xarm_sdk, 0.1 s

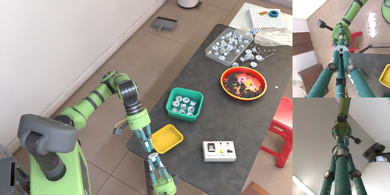R 386 6 331, -14 65 75, -74 43 -51, 22. L 374 38 371, 14 -65 -75, -76 42 -50, 9. Camera 267 -492 1323, 13 62 -77, 97 -25 -4
right.set_servo_cartesian([386.1, 6.4, 331.3, -34.4, 24.9, 44.1])
right.set_gripper_position(179)
left.set_servo_cartesian([374.3, 37.8, 370.5, -146.3, -25.7, -134.8])
left.set_gripper_position(77)

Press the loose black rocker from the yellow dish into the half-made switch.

right.set_servo_cartesian([386.0, 6.5, 331.3, -34.4, 24.9, 44.1])
right.set_gripper_position(4)
left.set_servo_cartesian([375.1, 36.5, 369.4, -146.3, -25.9, -134.8])
left.set_gripper_position(1)
